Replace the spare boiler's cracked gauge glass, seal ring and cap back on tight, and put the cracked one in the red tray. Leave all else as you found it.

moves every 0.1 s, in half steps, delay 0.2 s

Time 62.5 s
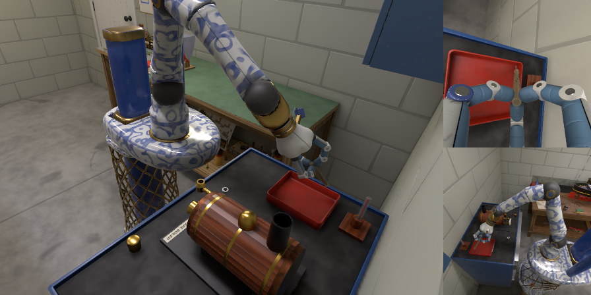C535 R567606383565576503542468415007t500487632i510505632m490505632e472515424

hold
hold
R490514507
R479530515t500503498i495497496m504497497
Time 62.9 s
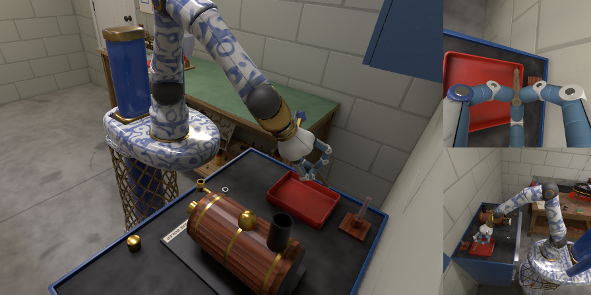C535 R567607383566575503542467415007t500487632i510505632m490505632e473515424

R476536518t500502499i496497497
R481538516m504498498
R483534510m503498498
R484528504i496498498
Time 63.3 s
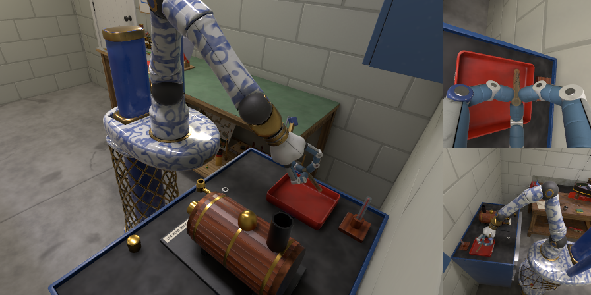C535 R563614387566575503541467415008t500487632i510505632m490505632e470516421

R483524501
R482522499i497498498
R482522499
R484522500
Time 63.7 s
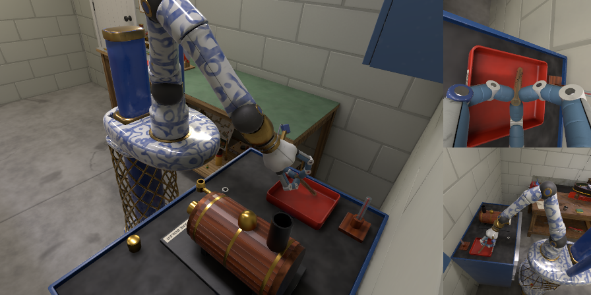C535 R560619387566575503541467415008t500487632i510505632m489505632e468517418

R488522499
R492520500t500502499m503499498
R496512501i497498498m503500498
Rm504500498
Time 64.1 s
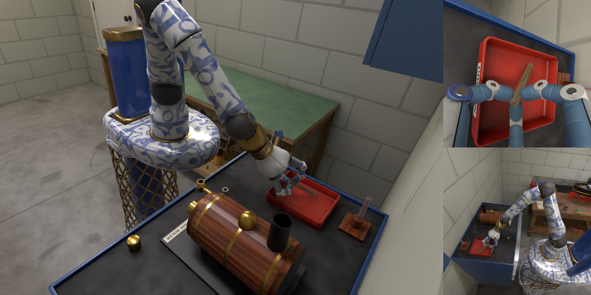C535 R556624387566575503541467415010t500486632i512506632m488505633e465519415

hold
hold
R501500498t500501499i498499499m502500499
R501498498t500501500i499500500m500499500
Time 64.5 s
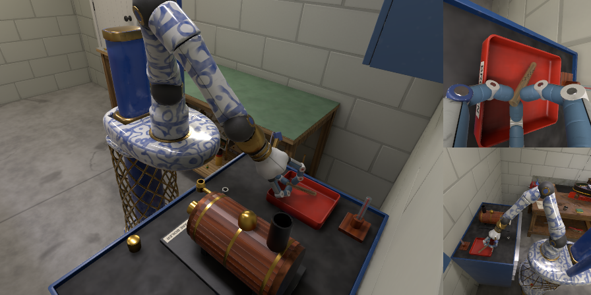C535 R556625387566575503541467415011t500486633i511506632m488506633e465520413

R500496500t500499500i501500500m499500500
R502494501t500498500i502501500m498501500
R500492500t500497500i503501500m498501500
R498490499t500497500i503502500m497502500
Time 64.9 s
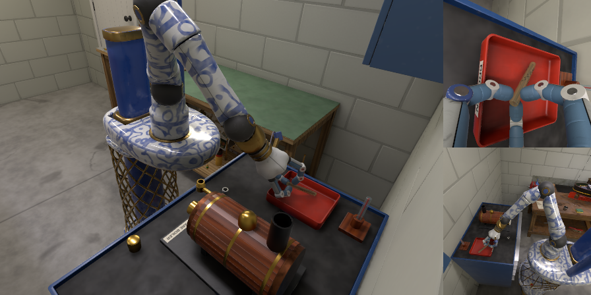C535 R556624387566575503541467415012t500485633i512506632m487506633e465520414

R492484500t500492500i507504501m493505500
R487476501i506504500
R488464499i505503500
R496454491500498500500
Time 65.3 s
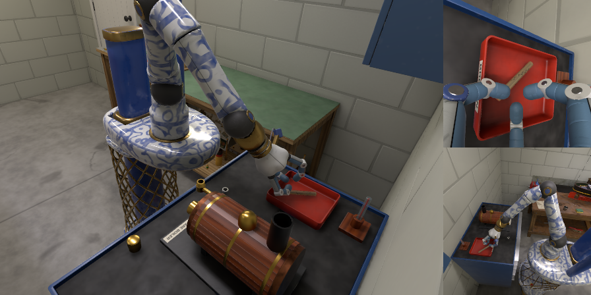C535 R555621387566575503542467415027t500478633i518510632m482510633e465517418

R521448477496494501500
R549444466491490502500
R570446457485486510500
R577452453480484521500
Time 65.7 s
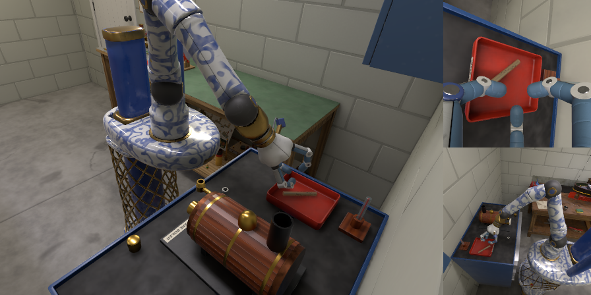C535 R557611383565576503544465417031t500476633i520511632m480511633e466514423

R579462456476484533500
R575472461477486539500
R573478460476488543500
R573484460478488542500
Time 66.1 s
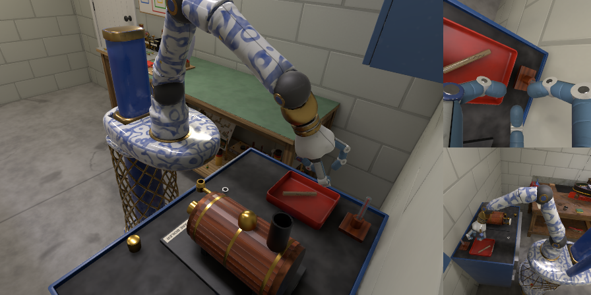C535 R575601372546589497563465431031t500476633i520511632m479511633e487519423

R571498462482490534500
R562510465486492527500
R542520476491494516500
R524524488496498507500
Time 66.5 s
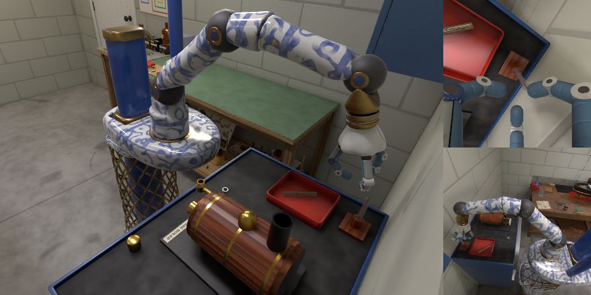C535 R588599364523597489575475439031t500476633i520511632m479511633e505532420

R510516494
hold
hold
hold
